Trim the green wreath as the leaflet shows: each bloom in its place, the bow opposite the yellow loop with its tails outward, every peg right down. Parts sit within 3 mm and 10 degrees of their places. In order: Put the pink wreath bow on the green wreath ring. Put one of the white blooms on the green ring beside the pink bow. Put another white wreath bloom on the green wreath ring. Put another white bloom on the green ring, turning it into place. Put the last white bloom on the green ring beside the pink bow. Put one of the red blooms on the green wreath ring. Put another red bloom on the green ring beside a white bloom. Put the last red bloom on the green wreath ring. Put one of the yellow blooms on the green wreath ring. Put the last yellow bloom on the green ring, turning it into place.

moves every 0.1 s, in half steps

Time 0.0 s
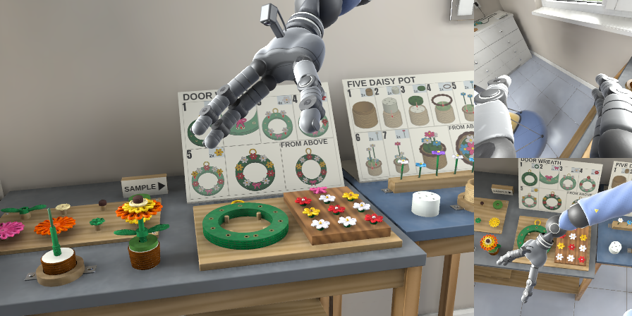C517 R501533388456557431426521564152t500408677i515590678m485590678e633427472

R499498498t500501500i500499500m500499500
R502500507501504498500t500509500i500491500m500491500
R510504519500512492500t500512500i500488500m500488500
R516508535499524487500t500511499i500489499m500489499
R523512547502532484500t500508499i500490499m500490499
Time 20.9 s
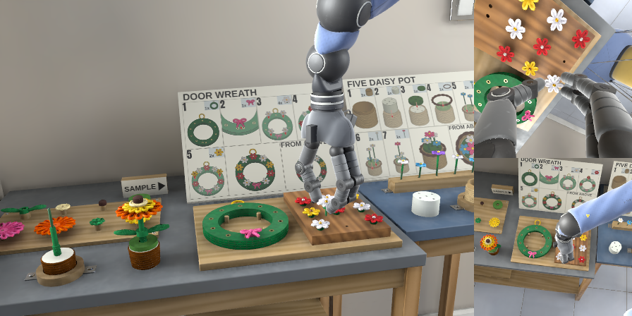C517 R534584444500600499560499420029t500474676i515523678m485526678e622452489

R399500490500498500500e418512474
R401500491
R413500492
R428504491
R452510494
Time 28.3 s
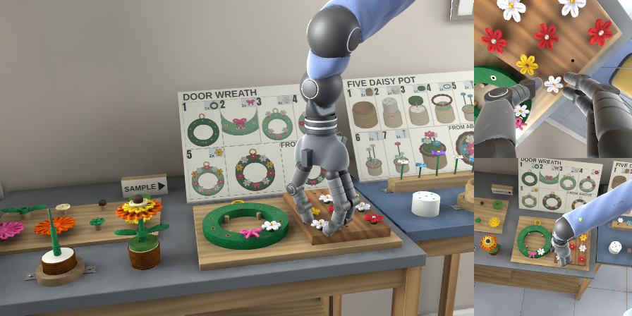C517 R533595443500600499569499427038t500469676i515529678m485530678e618459491

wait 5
Rt500501500i500499500m500498500
Rt500505500i500495500m500494500
hold
Rt500505500i500495500m500494500
Rt500499500i500495500m500499499
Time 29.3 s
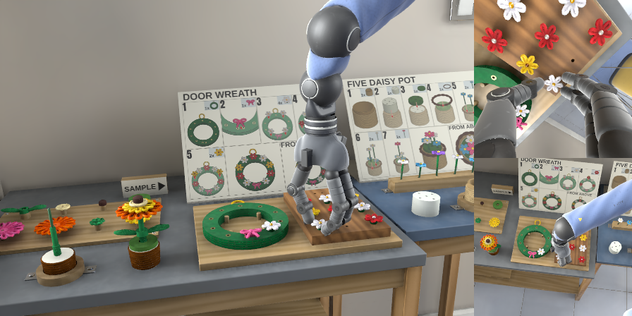C517 R533595442500600499569499427031t500472677i515525678m485526679e618459491

Rt500503499i500498500m500496499
Rt500509497i500495498m500493497
Rt500514495i500493497m500490497
Rt500511497i500494498m500492498
R499492498
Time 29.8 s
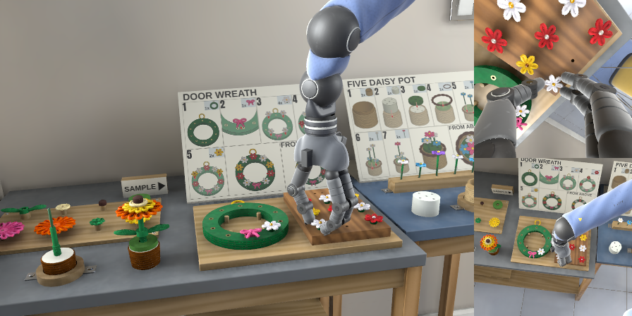C517 R533595442500600499569499427028t500473676i515524678m485524678e618459491

R499484498
R501474498t500510497i500493498m500491497
R501468498
R494464500t500511496
R485462509
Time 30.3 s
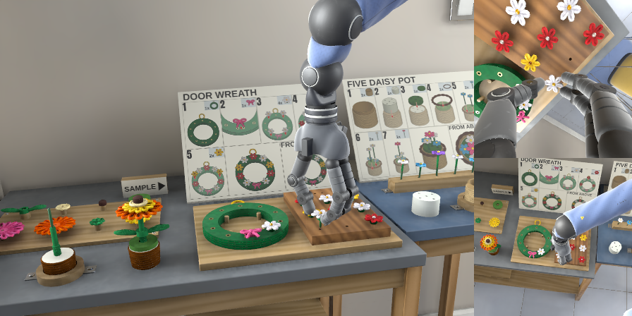C517 R533589443500600499569499427028t500473676i515524678m485525678e620455490

R471468525i500492497m500490497
R451478545e484492490
R437490560t500512496
R427494566502502499500
R427498568t500513496i500491497m500489497
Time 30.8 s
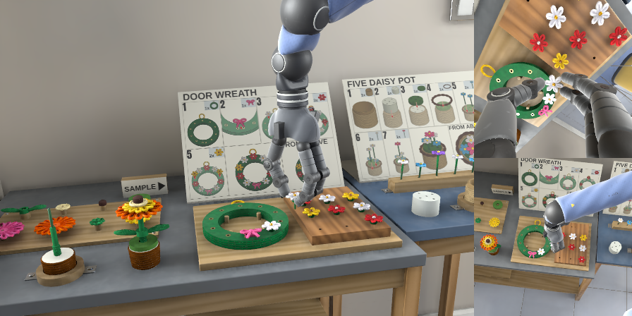C517 R520584455501600499568498427028t500474676i515524677m485525678e615454487

R425498567m500488497
R432502561e458514487
R443504551e462512488
R459510537
R477514519
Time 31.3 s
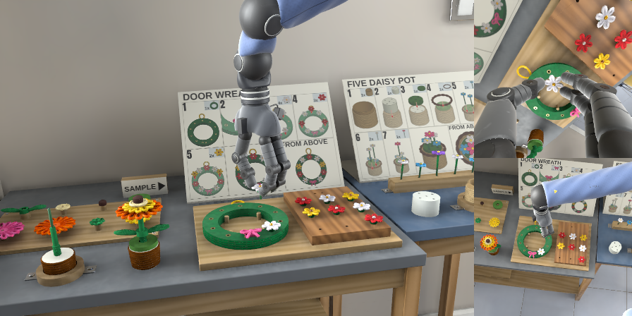C517 R504585470502600499568498427028t500474676i515524677m485524678e605457484

R490516506
hold
hold
hold
hold
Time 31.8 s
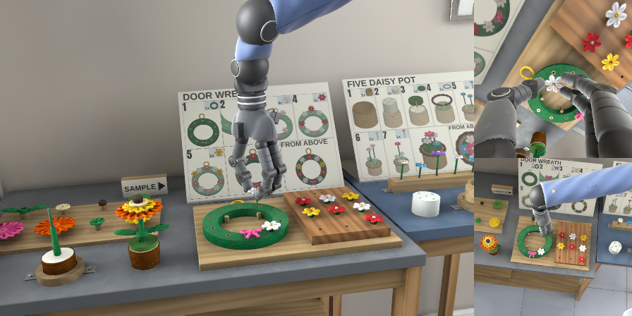C517 R503588471501600500568499427028t500474676i515524677m485524678e604459484

R501500498502498501500
R502502501502496501500
R503502503500494500500
R503502503500492500500
R503504503500492500500
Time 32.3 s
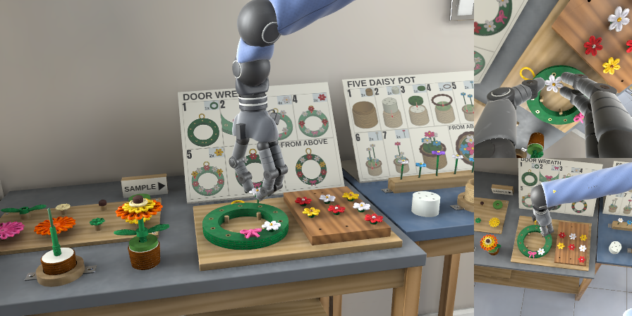C517 R504589472501600500571500430028t500474676i515524677m485524678e604459484

R503504503500492500500
R503504503500492500500
R502504501
R501506498
R501506498
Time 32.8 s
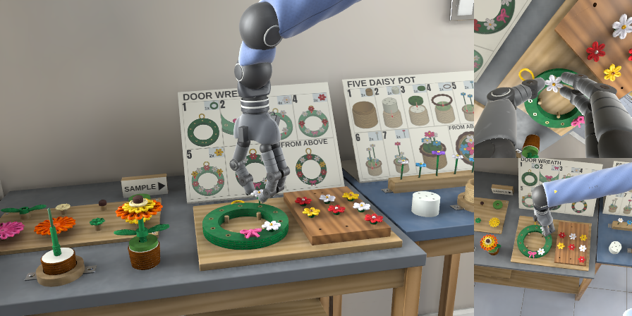C517 R504590473501600500575500433028t500474676i515524677m485524678e604459485

R501506498
R499506498
R499506498
R499508498
R499508498
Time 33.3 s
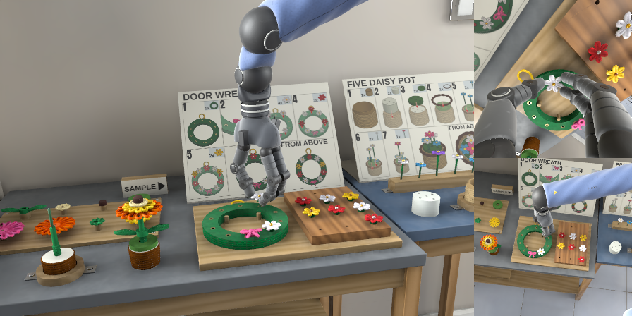C517 R504592473501600500574500433028t500474676i515524677m485524678e604461486

R501510498
R501508498
R501510498
R499508498
R499506498
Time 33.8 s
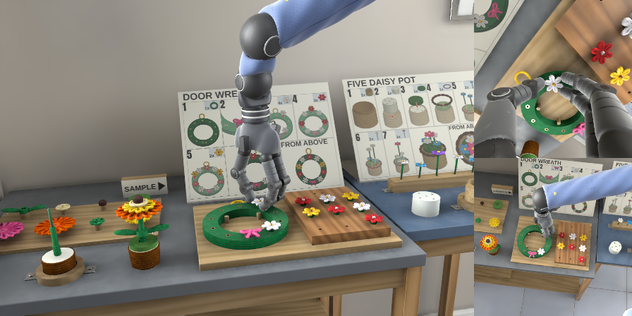C517 R504595473501600500574500433028t500474676i515524677m485524678e603463486

R499498498
hold
hold
hold
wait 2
Rt500509498i500494499m500492498
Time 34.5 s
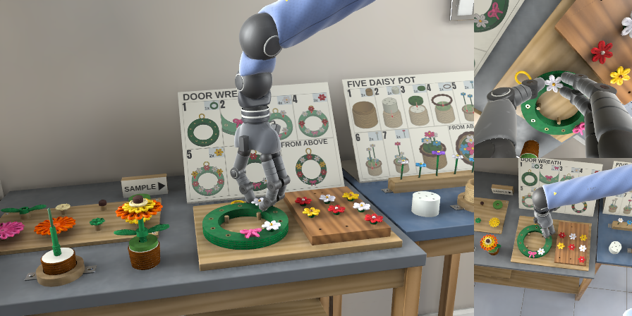C517 R504595473501600500574500433028t500474676i515524677m485524678e603463486

Rt500502500i500499500m500498500
Rt500499500i500501500m500501500
Rt500498500i500502500m500503500
Rt500497500i500503500m500504500
Rm500503500
